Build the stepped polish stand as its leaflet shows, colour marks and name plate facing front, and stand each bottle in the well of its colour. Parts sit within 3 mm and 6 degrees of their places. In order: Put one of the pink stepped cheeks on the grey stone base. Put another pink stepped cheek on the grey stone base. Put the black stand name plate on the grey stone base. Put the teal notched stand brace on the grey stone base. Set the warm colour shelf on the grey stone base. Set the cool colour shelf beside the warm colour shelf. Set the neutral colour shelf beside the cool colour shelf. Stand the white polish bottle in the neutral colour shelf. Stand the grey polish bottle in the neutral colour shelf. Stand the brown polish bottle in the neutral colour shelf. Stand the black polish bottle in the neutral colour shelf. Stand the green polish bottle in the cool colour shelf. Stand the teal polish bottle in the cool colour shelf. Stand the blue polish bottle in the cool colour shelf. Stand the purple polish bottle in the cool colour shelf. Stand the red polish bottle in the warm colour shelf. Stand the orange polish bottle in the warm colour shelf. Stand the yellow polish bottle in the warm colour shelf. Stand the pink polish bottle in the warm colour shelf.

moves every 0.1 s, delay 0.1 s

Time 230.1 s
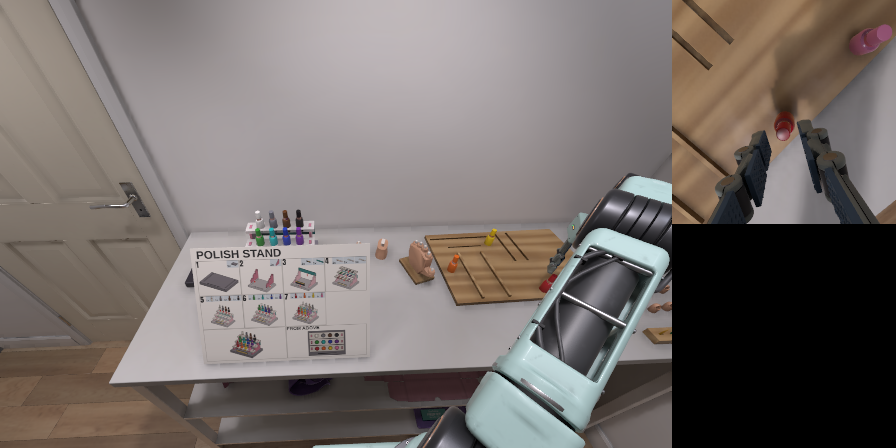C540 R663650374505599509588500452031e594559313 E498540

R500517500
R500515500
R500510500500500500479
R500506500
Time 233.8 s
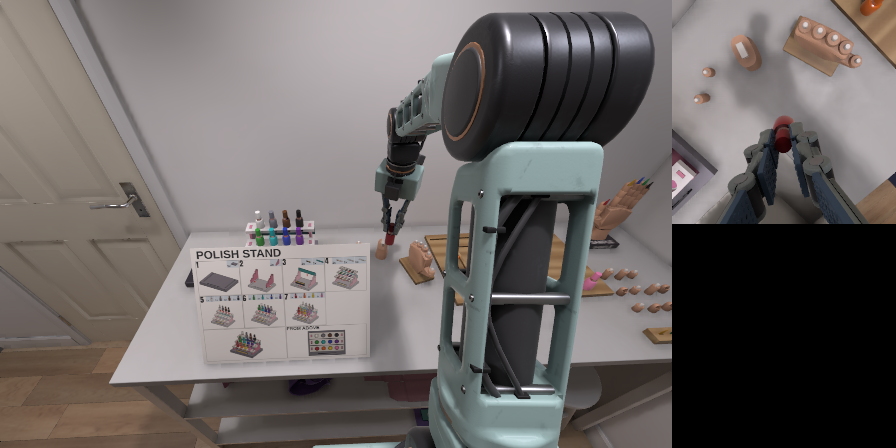C540 R536618388505599509588500453014e531514301 E498540

R446503505
R447504505
R447505505
R447507504e483510512
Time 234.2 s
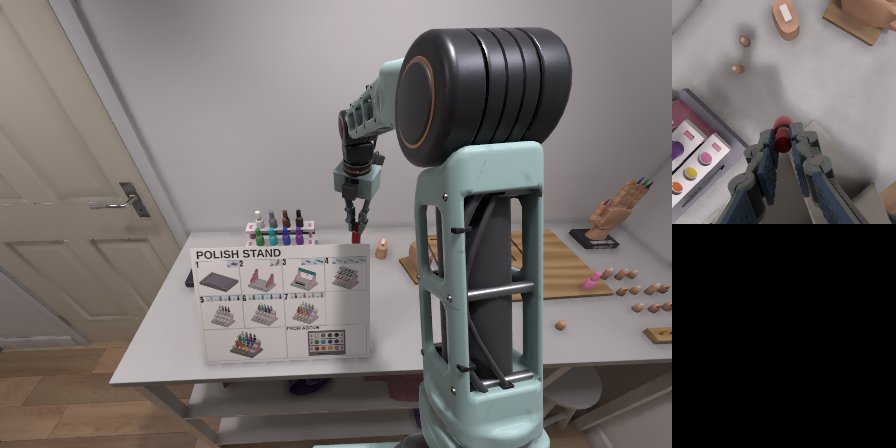C540 R513620390505599509588500453014e523516304 E498540

R446508505
R447510505
R448511505
R449513505
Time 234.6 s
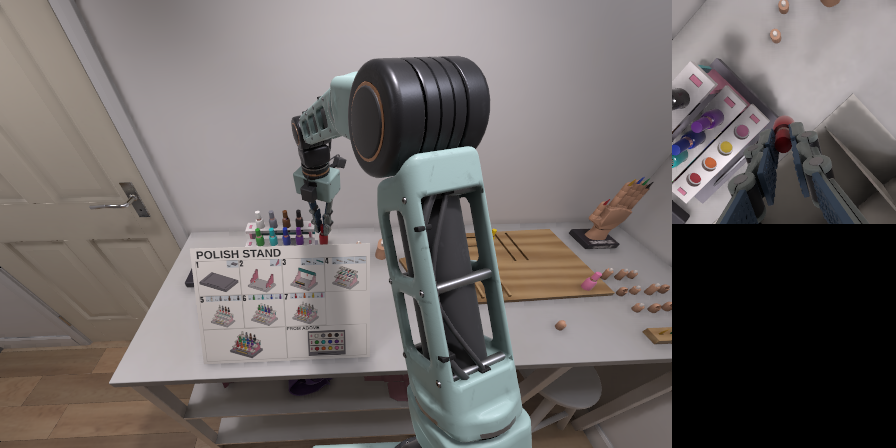C540 R489623393505599509588499453014e514522310 E498540

R449515504
R449517504
R450518505
R451520505
